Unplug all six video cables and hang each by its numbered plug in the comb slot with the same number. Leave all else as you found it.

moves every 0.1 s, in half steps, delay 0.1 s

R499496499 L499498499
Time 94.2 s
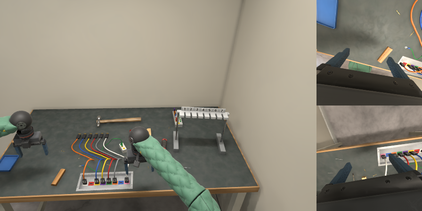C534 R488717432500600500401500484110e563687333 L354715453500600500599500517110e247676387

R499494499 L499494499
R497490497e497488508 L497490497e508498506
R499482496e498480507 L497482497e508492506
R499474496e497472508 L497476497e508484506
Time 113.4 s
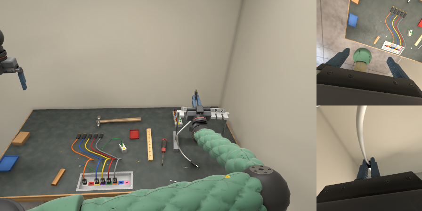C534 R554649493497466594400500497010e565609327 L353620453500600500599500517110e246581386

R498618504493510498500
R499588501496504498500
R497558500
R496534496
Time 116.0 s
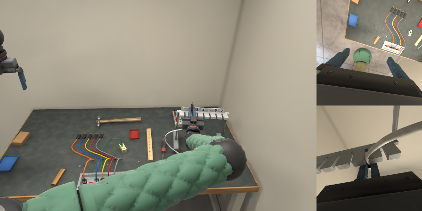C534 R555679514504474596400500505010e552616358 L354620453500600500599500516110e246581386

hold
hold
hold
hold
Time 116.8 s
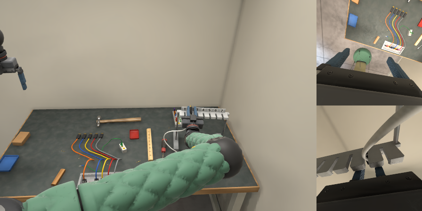C534 R555679516505474596400500505026e551616359 L354620453500600500599500517110e246581386

hold
R500494494
hold
hold
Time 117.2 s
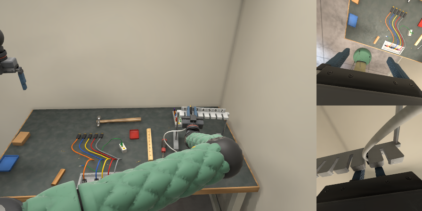C534 R555679515505474596400500505026e551616359 L354620453500600500599500517110e246581386

hold
R497494479503500500500
R496492457507500499500
R496492430
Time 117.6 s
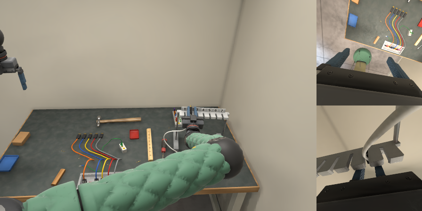C534 R555679514505473596400500505026e552616358 L354620453500600500599500516110e246581386

R493492409503498497500
R481496387500488479500
R465502378499476457500
R448512393501468439500
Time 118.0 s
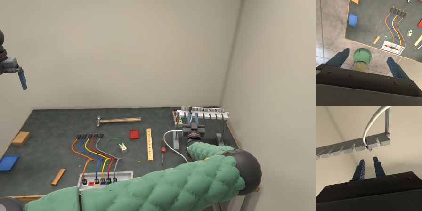C534 R554678496500471596400506502026e560614342 L354620453500600500599500516110e246581386

R435526413505462425500
R421536434512460421500
R416542444519460420500
R412544453528458421500
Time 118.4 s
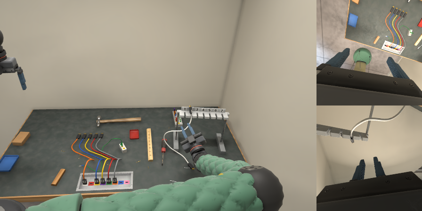C534 R541683477463477590418553480026e564613330 L353620453500600500599500517110e246581386

R413544458532458422500
R410546458537458425500
R416544458542460430500
R416544458547458433500
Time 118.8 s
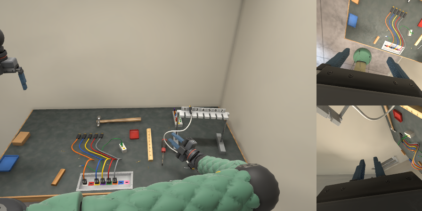C534 R523694468430490571466592480026e563614333 L354620453500600500599500516110e246581387

R418546458553458436500
R423548460554456440500
R424546461556456443500
R427544461558454447500
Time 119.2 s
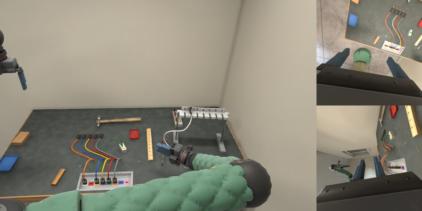C534 R506704459411506545514598514026e561615339 L354620453500600500599500516110e246581386

R427544461560452450500e478506553
R429546464562452455500e476506554
R434546469561452458500e476508551
R435552470563448459500e473510554
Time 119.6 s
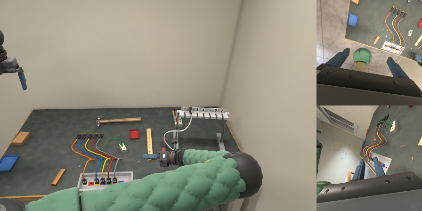C534 R491715452406526521533572561026e558616345 L354620453500600500599500517110e246581386

R439550474561448463500e474510551
R437556476560446465500e470512557
R437562479558446466500e467514559
R429570484547456474500e460522566
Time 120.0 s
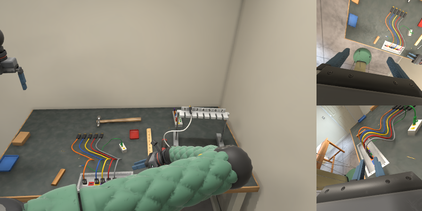C534 R477727446412547501516526595026e555617353 L354620453500600500599500517110e246581386

R421576485532468482500e453532573
R421570488517482489500e453538567
R438550491e462532551
R452534492
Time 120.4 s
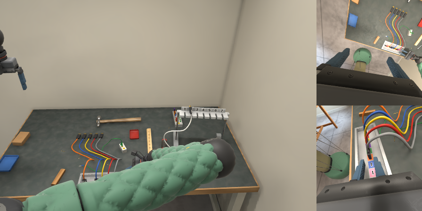C534 R462743444420560494492500600026e547622364 L353620453500600500599500516110e246581387

R462524494
R472516496
R478512496
R487504498
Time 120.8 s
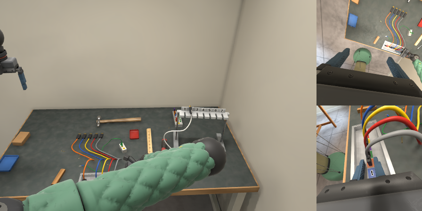C534 R453750443420560494493500600026e544626369 L354620453500600500599500516110e246581387

hold
hold
hold
R497496497
R496496498501500499474
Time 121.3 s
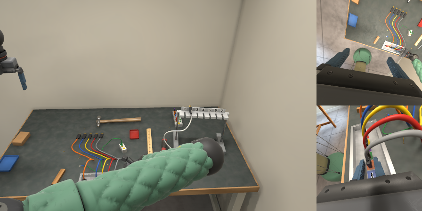C534 R452751443420560494493500600026e543626370 L354620453500600500599500517110e246581386

hold
hold
R499496499
hold
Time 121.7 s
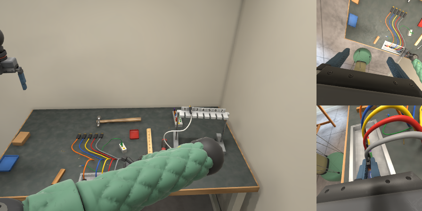C534 R451751443421560494493500600010e543626370 L354620453500600500599500517110e246581387

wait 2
R499494499
R499490499
R497486500
R496480498
R496474498
R499472499
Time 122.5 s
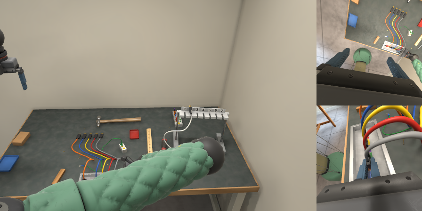C534 R451750443421561494493500600010e543626370 L354620453500600500599500517110e246581386

R499476499
R497482497
R499488499
hold
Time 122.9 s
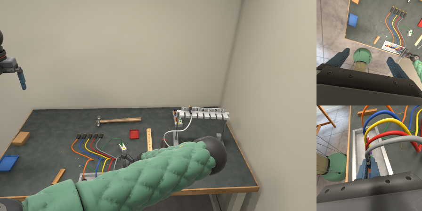C534 R451746443421561495493500600010e544624369 L353620453500600500599500517110e246581386

hold
hold
R497476497
R496454498e497484508
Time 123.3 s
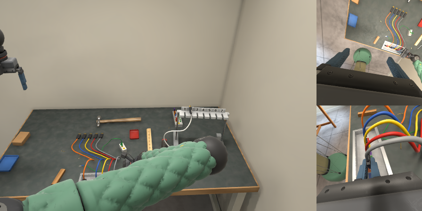C534 R451746443421560494493500600010e545624368 L354620453500600500599500516110e246581387

R494432505e500474506
R491412517e501468504
R481398536e495466513
R471386554e485464528
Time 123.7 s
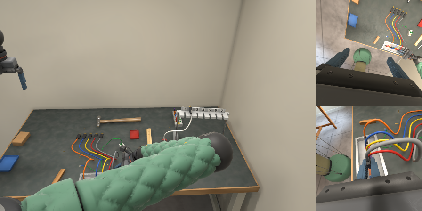C534 R450733445421561495493500600010e547617366 L354620453500600500599500517110e246581386

R466388564e476468538
R466388566e473468541
R464386568e471464543
R461384568e464468549
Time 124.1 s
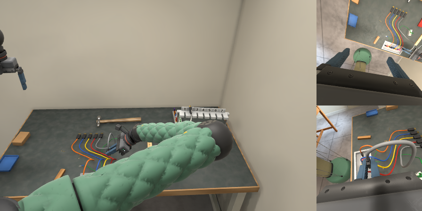C534 R444709458421561494493500600010e545608370 L354620453500600500599500517110e246580387

R461384568e462466548
R463384566e458468552
R464386568500500503500e455466552
R463382569500500506500
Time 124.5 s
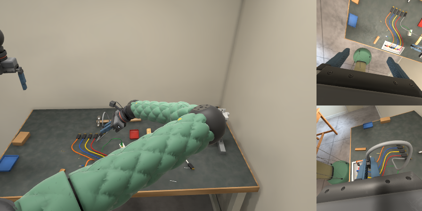C534 R436686473421561494493500600010e540599376 L354620453500600500599500516110e246581387

R463386563499500517500
R463376563497500532500
R466370561492502551500e461532543
R470364557486504562500e460542545
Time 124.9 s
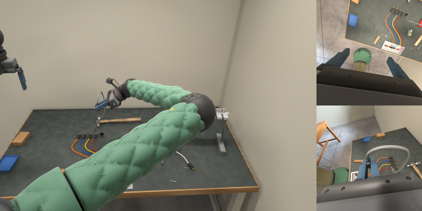C534 R428661488414550493492500600010e534595384 L353620453500600500599500517110e246580387

R474364548477506567500e461546541
R478368541467506565500
R483374535460502560500
R485378528455498555500e459534538
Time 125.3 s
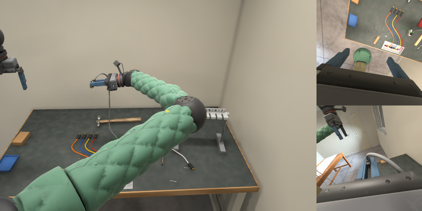C534 R423633500401507492493514599010e529602389 L354620453500600500599500517110e246580386

R489378524452496552500e460522536
R492374521450494549500e465518532
R502368520447494540500e478502520
R516368515449496527500e494484505 Le515510511
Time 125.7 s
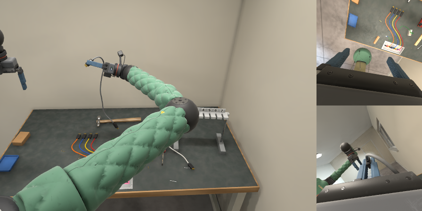C534 R421607506406467494479543588010e524605393 L353620453500600500599500517110e246580386

R544368503450500516500e518468484
R567392490452504506500e539466462
R597418476452504506500e557470438
R614446464451504509500e563482426
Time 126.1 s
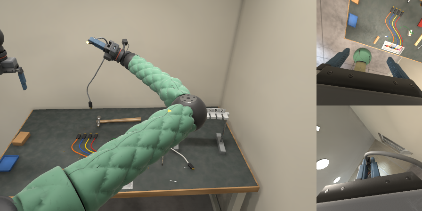C534 R429581508411455509472568567010e532598386 L354620453500600500599500516110e246580387

R621474458453506511500e565500419
R624488455454506512500e564508412
R627496455454504515500e556508413
R625500456454504518500e549512417
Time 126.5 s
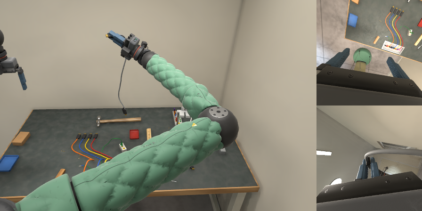C534 R455574500416454529467585541010e548596365 L354620453500600500599500517110e246580386

R625504459457504521500e542516421
R625510465459504524500e535514425
R630514471459504526500
R631520478460504528500
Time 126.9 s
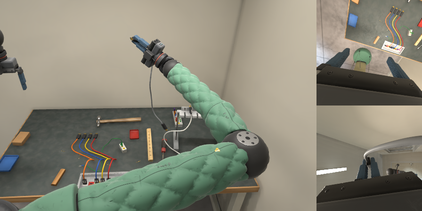C534 R483576492424454546454588513010e559600343 L354620453500600500599500517110e246581386

R635528485460506531500
R629532490463506534500
R628536495464504535500
R630540498466504537500
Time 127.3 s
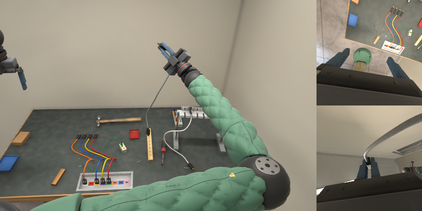C534 R512582489437454562436576490010e565604328 L354620453500600500599500517110e246581386

R627540500470506538500
R630540500473506541500
R630542498474506543500
R629546499477506543500
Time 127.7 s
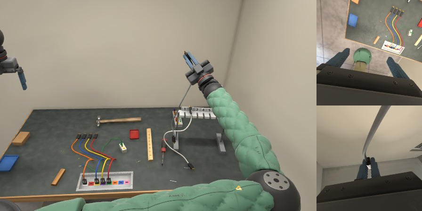C534 R540592489452454575417550477010e567606320 L354620453500600500599500517110e246581386

R619558500480506543500
R612574501482508543500
R592590503487512536500
R573606506490518528500
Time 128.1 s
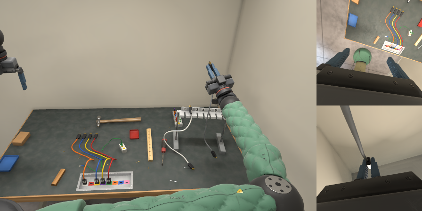C534 R567606489470454584405517475010e567607318 L354620453500600500599500517110e246581386

R548620508489522518500
R528628507488526511500
R511632506488526505500e485508557
R501636507487524501500e483510570
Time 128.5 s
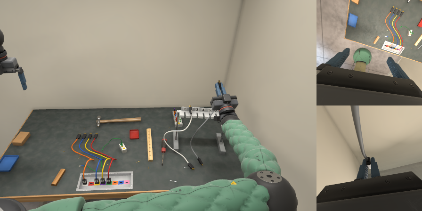C534 R580631491490458590401501489010e566609323 L354620453500600500599500517110e246581386

R498634507487518498500e478514574
R497624506489512499500e475520580
R496606504493508501500
R497586503
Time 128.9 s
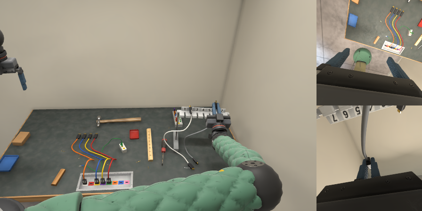C534 R580660493502466594400500502010e563611333 L354620453500600500599500517110e246581386

R496564498
R497540497e479528546
R497516497
hold
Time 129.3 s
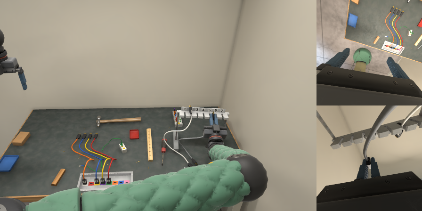C534 R581675494504467594400500504010e560615341 L354620453500600500599500516110e246581386

hold
hold
hold
hold
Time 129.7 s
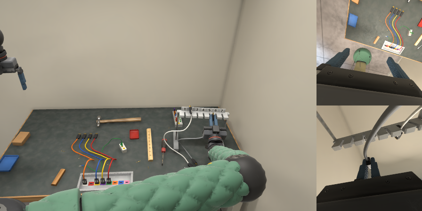C534 R580676494504467594400500504010e560615342 L354620453500600500599500517110e246581386

R499498511
R500500530
R501500545
R500500551
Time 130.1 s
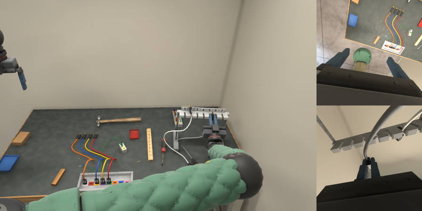C534 R580677497504467594400500504010e558616345 L354620453500600500599500517110e246581386

R499498544
R500496535
R500494530
R500494527500502500500
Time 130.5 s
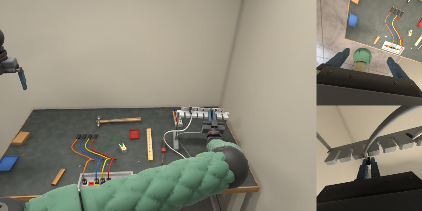C534 R581678507504467594400500504010e554620354 L354620453500600500599500516110e246581386

R497496524
R498500521500500500516e465520551
R499500511
hold
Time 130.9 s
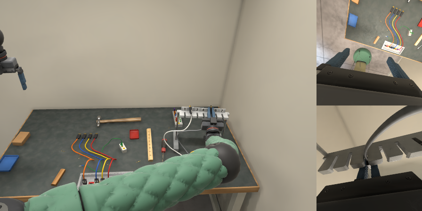C534 R581678513504467594400500504011e550622360 L354620453500600500599500517110e246581386

hold
hold
hold
hold
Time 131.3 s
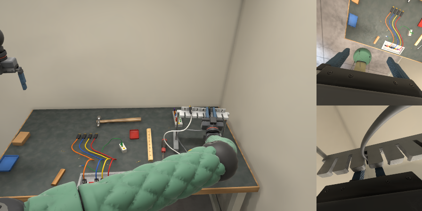C534 R581678514504467594400500504026e549622361 L354620453500600500599500517110e246581386

hold
R497494494
R498494480
R498494462
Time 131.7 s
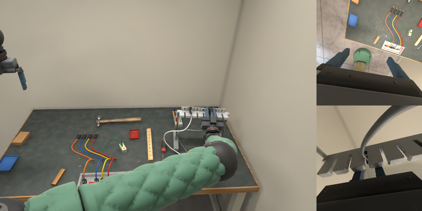C534 R581678514504467594400500504026e550622361 L354620453500600500599500517110e246581386

R497492435
R491492413500500497500
R482494392499494487500e533480435
R467500381498486474500
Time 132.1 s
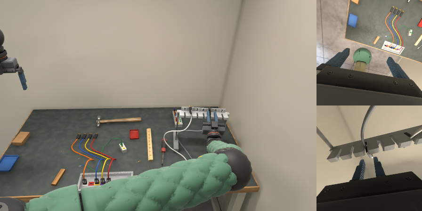C534 R581678501505467594400500505026e556618349 L354620453500600500599500516110e246581386

R443510387498478453500
R414522405500468435500
R394532431506464424500
R386540449512462421500
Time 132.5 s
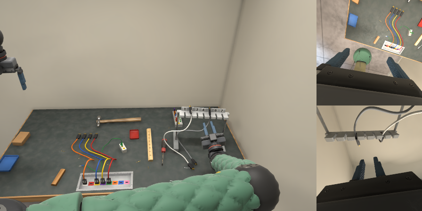C534 R569680479481470594405531491026e564614331 L353620453500600500599500517110e246581386

R382544459521460422500
R383544461526460422500
R388540464532464428500
R393538462536464432500
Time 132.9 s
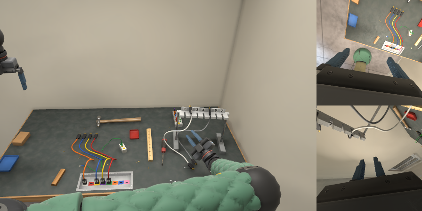C534 R545690470443481580442578478026e563614332 L354620453500600500599500517110e246581387

R394538464538462435500
R394540464544462436500
R397542464548462437500
R397544464552460439500e481506550
